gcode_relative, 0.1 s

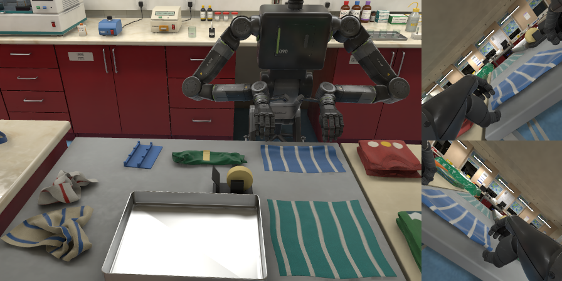R 410 -117 837, 56 0 -83, 83 6 56, 37, tips 15 21 124, 21 73 125, 4 73 125, -13 74 121, -28 75 110. L 408 103 838, 56 0 -83, -82 7 -56, 38, tips 15 -20 124, 21 -73 125, 4 -73 125, -13 -74 122, -28 -76 109. Base. Camera 1604 -273 1520, -86 -5 -51, -5 100 0

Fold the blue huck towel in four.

T1 G91 G1 X0.6 Y-0.6 Z4.5 A-0.1 B2.4 C0.5 S42.9
T1 M100 (thumb) -0.1 -2.6 0.0
T1 M100 (index) 0.0 3.6 0.0
T1 M100 (middle) 0.0 3.6 0.0
T1 M100 (ring) 0.0 1.8 0.0
T1 M100 (little) 0.0 2.7 0.0
T2 G91 G1 X0.8 Y0.0 Z4.9 A-0.1 B2.1 C-0.7 S43.1
T2 M100 (thumb) 0.1 1.1 0.0
T2 M100 (index) 0.0 -1.6 0.0
